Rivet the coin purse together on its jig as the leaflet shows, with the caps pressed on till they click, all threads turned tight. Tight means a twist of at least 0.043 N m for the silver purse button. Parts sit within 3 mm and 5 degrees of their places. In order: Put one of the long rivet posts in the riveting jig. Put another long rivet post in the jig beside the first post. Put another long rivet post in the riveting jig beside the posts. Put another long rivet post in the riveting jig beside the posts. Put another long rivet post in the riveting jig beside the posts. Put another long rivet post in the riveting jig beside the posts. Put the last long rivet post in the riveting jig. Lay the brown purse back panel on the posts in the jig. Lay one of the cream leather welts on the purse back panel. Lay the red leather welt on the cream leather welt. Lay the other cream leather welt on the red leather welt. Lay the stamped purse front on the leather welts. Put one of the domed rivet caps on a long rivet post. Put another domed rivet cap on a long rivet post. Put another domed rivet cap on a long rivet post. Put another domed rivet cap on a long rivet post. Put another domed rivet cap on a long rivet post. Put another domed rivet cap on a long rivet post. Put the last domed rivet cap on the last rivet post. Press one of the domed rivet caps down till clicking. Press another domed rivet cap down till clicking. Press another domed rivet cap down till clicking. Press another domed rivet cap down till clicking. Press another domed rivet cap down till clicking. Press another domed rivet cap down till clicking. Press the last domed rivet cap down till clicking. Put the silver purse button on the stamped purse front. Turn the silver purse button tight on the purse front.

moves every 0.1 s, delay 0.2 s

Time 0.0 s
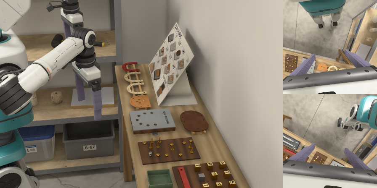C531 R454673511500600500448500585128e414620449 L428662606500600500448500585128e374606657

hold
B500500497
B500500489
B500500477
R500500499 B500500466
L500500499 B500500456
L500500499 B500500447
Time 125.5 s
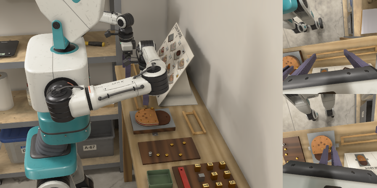C531 R505716585500600500512500599012e511644510 L482707639500600500485500599120e422646683

hold
R500500500
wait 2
R499506500
R499512500
R499513500
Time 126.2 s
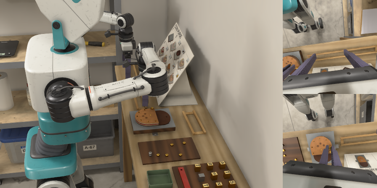C531 R504717585500600500512500599012e511645510 L482707638500600500485500599120e422646683

R500510500
R500508500
R500506500
R500504500
R500503500
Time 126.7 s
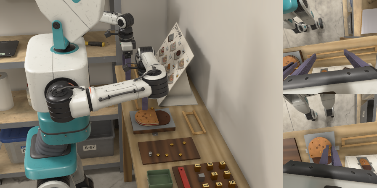C531 R504723585500600500512500599012e511648511 L482707638500600500485500599120e422646683

R500502500
hold
hold
R500500500500500500510
R500500500500500500507
hold
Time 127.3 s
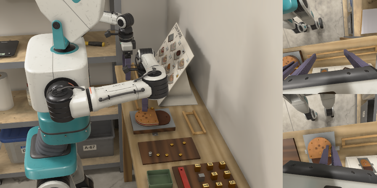C531 R504724585500600500512500599012e511648510 L482707638500600500485500599120e422646683

hold
R500499500
R500493500
R502488499
R508488491
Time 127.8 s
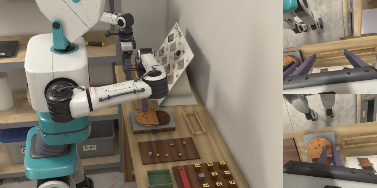C531 R504723585500600500512500599019e511648510 L482707639500600500485500599120e422646683

R515491482
R525496471
R532499463
R536501459
R537502458
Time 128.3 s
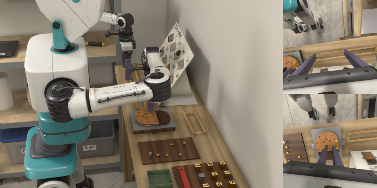C531 R514719573500600500512500599019e514646498 L482707639500600500485500599120e422646683

R536502458
R536501458499500500503
R537501458
R536501459
R531505464
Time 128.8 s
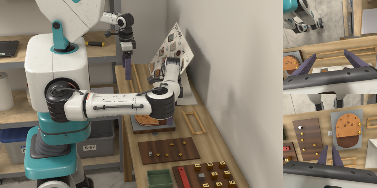C531 R534720550500600500512500599019e514647477 L482707638500600500485500599120e421646683

R525510471
R516515483
R507517493
R501513499
R500506500
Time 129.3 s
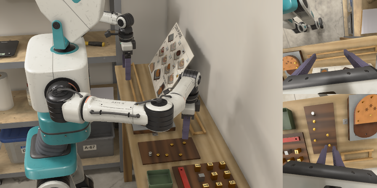C531 R544726536499600500511500599022e512651469 L482707638500600500485500599120e422646683

hold
R500500500
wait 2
R500506500e500498501
R500512500e500503500
R501513500e500506500
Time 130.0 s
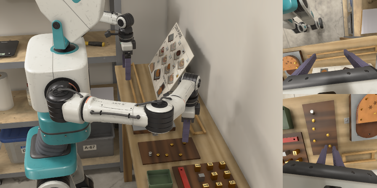C531 R545727536500600500512500599022e512651469 L482707638500600500485500599120e422646683

R501512500
R500508500
hold
hold
R499500500501500500478
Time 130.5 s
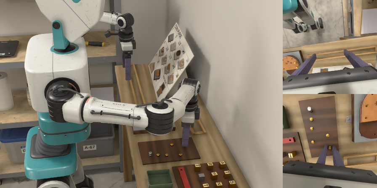C531 R545733536500600500512500599022e512653470 L482707639500600500485500599120e422646683

hold
R500500500
hold
hold
hold
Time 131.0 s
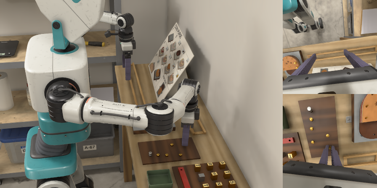C531 R545733536500600500512500599012e512653469 L482707639500600500485500599120e422646683

R500499500
R500494500
R500486500
R498474502
R494465505
R485465513499499500500
R475471522499498500500
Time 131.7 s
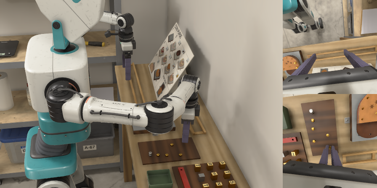C531 R544725537500600501512499599012e512649469 L482707638500600500485500599120e422646683

R468483529500497500500
R463493533500497500500
R462499534500497500500
R462500535500497501500e502496530
R461500535501497501500e500494531
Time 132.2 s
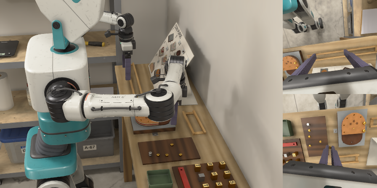C531 R529714551501600500507500600012e514644479 L482707638500600500485500599120e422646683

R461500535501497500500e499496532
R461500534500497500500
R463500534500497500500
R467501530501497501500
R473501524501498501500
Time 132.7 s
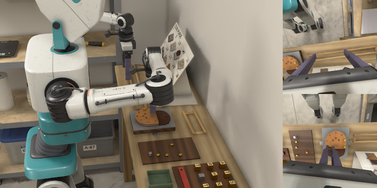C531 R508714571501600499502501600012e513642498 L482706638500600500485500599120e422646683

R483504515
R492507508500499500500
R497506503
R500503501
R500501500
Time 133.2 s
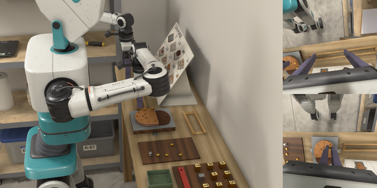C531 R498717580500600500498500600012e512643507 L482707639500600500485500599120e422646683

hold
hold
R500506500
R500512500
R499513500
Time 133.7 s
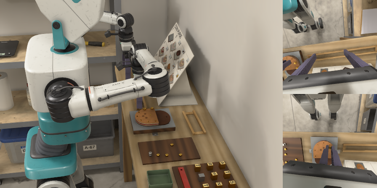C531 R498718580500600500498500600012e512644507 L482707638500600500485500599120e422646683

R500511500
R500508500
R500505500
R500504500
R500504500
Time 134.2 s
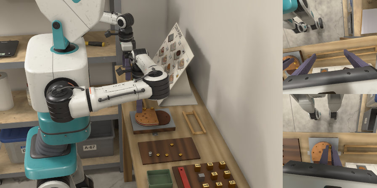C531 R498723580500600500498500600012e512647507 L482707639500600500485500599120e422646683

hold
hold
R500501499500500500510
R500501500500500500507
hold
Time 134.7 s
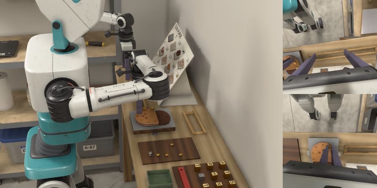C531 R498724580500600500498500600012e512647507 L482707639500600500485500599120e422646683

hold
hold
hold
R500499500
R500493499
R501488498
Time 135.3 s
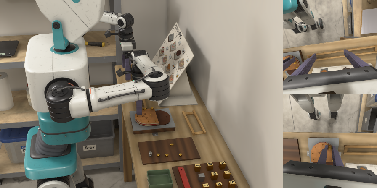C531 R498724580500600500498500600019e512647507 L482707638500600500485500599120e422646683

R506488492
R512491485
R520495474
R527499465
R531501460
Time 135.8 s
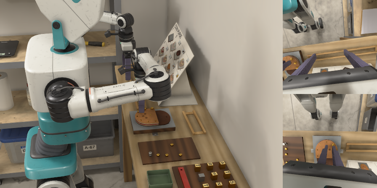C531 R503719574500600500499500600019e513645499 L482707639500600500485500599120e422646683

R532501458500500500503
R532501458
R532501458
R532501458e495499464
R531502460e493498465
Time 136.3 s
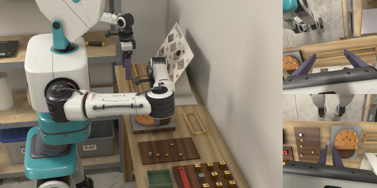C531 R519720551500600501498499600022e513646476 L482707638500600500485500599120e421646683

R527506466
R521511473
R512515484
R505517494
R501512499
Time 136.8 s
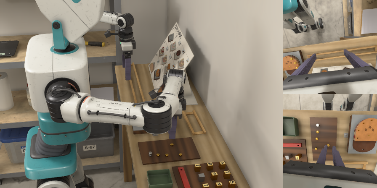C531 R531724534500600501499499600022e510648462 L482707638500600500485500599120e422646683

R501505500
hold
hold
hold
R499506500
R499512500
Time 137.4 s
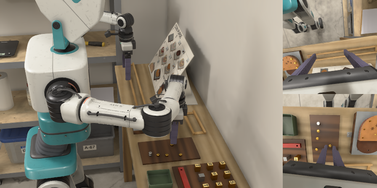C531 R532727534500600500499500600022e510649462 L482707638500600500485500599120e422646683

R500514500
R501512500
R500507500
hold
hold
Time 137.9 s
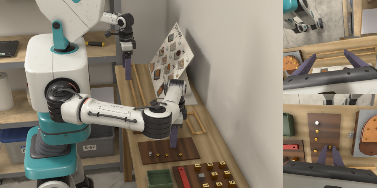C531 R532733534500600500499500600022e510652463 L482707638500600500485500599120e422646683

R500500500500500500478
hold
hold
hold
R500499500
R500494500
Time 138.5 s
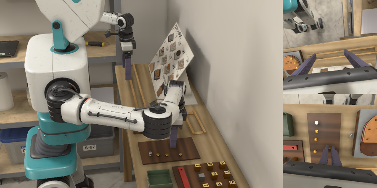C531 R532733534500600500499500600012e510652463 L482707638500600500485500599120e422646683

R500487500
R498475502
R494465506
R486464514
R477471523
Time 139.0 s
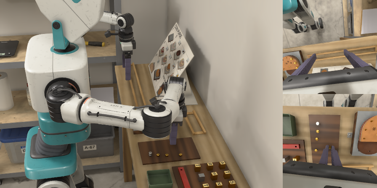C531 R531725534500600501499499600012e510648463 L482707638500600500485500599120e422646683

R470483531e505487526
R466493536e506492533
R465499537e505495535
R464501537
R463501537
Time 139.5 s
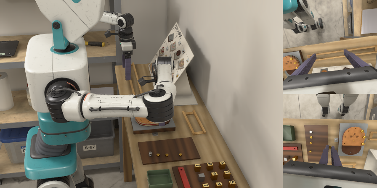C531 R517714550500600500499500600012e513642477 L482706639500600500485500599120e422646683

R464500537
R469500532
R475500526
R484504517
R492507509
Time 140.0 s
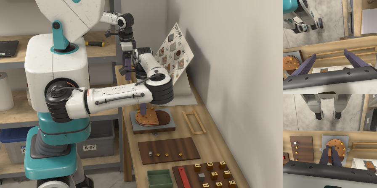C531 R499715569500600500498500600012e513641497 L482707639500600500485500599120e422646683

R498506503
R500503500
hold
hold
hold
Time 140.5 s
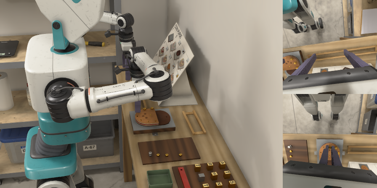C531 R496717572500600500499500600012e513642499 L482707638500600500485500599120e422646683

R501507500
R501512500
R500513500
R500511500
R500508500
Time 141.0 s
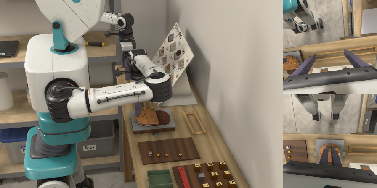C531 R496721572500600500499500600012e513645500 L482707639500600500485500599120e422646683

R500505500
R500504500
R500504500
hold
hold
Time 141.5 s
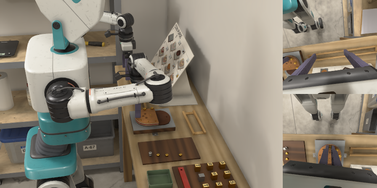C531 R496724572500600500499500600012e513646500 L482707639500600500485500599120e422646683

R500501500500500500510
R500501500500500500507
hold
hold
R500499500
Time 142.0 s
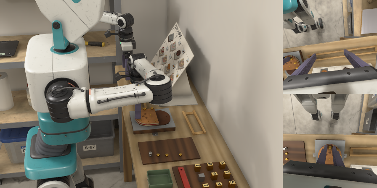C531 R496724572500600500499500600022e513646500 L482707639500600500485500599120e422646683

R500494500
R501488498
R504488491
R508490481
R513495469
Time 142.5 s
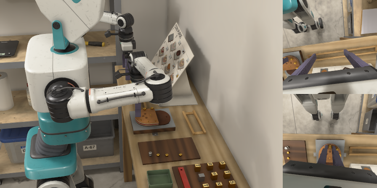C531 R497721571500600500498500600019e513644498 L482707639500600500485500599120e422646683

R517499459
R519501453e499498450
R519501451499500500503e495496451
R520501451
R520501451
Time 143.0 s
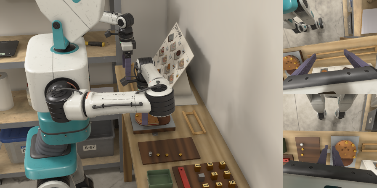C531 R505719549500600501499499600019e513643474 L482707638500600500485500599120e422646683

R520501451
R520502453
R517506460
R513511469
R507515481
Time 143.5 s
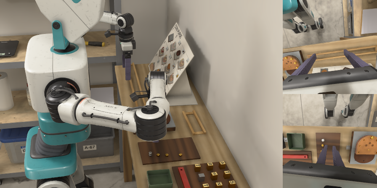C531 R515721523500600500499500600022e504646449 L482706638500600500485500599120e421646683

R504517492
R501512498
R500505500
hold
hold
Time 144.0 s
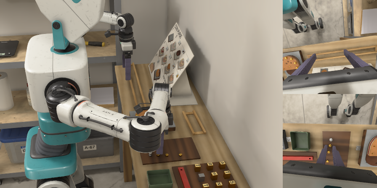C531 R517727518500600500499500600022e502649445 L482707639500600500485500599120e422646683

hold
R500506500
R499512500
R499514500e501503501
R500512500
R500507500
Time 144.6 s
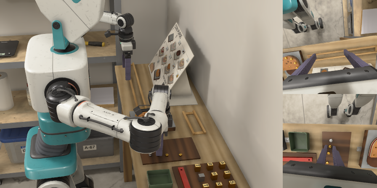C531 R517731518500600500498500600022e502650446 L482707638500600500485500599120e422646683

R500503500
hold
R500500500500500500478
hold
hold
hold
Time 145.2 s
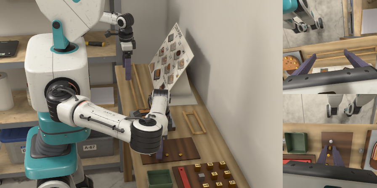C531 R517733518500600500498500600022e502651446 L482707638500600500485500599120e422646683

hold
hold
R500499500
R500494500
R500487501
R499476503
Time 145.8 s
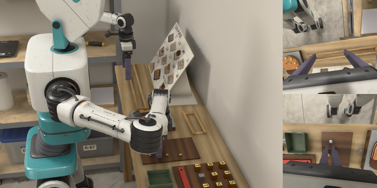C531 R517732518500600500499500600012e502650446 L482707639500600500485500599120e422646683

R498466506
R494465516
R489471528
R486482538e515485534
R484492544
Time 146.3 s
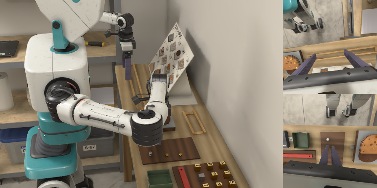C531 R514717525500600500499500600012e505644451 L482706638500600500485500599120e422646683

R482498547
R482500548
R482501547
R483500545
R485500540
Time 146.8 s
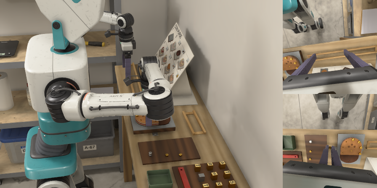C531 R505715550500600499499501600012e513641477 L482707639500600500485500599120e422646683

R488501532e500498531
R492504520e499498520
R497507509
R499506503
R500503501
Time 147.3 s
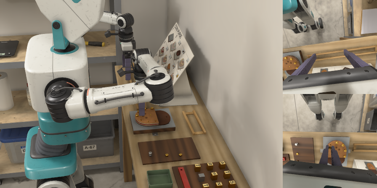C531 R500716565500600499499501600012e513640492 L482707639500600500485500599120e422646683

hold
hold
hold
R500506500
R499512500
R499513500
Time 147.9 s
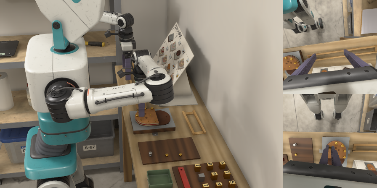C531 R500718565500600500498500600012e514641492 L482707638500600500485500599120e422646683

R499511500
R500508500
R500505500
R500504500
R500504500
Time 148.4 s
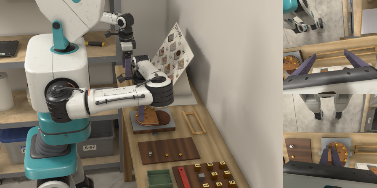C531 R500723565500600500498500600012e514644493 L482707639500600500485500599120e422646683

hold
hold
R500501500500500500510
R500501500500500500507
hold
hold
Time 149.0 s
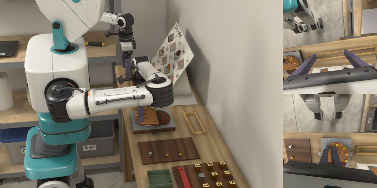C531 R500724565500600500499500600012e514645493 L482707638500600500485500599120e422646683

R500499500
R500494500
R501489499
R504488493
R508489485
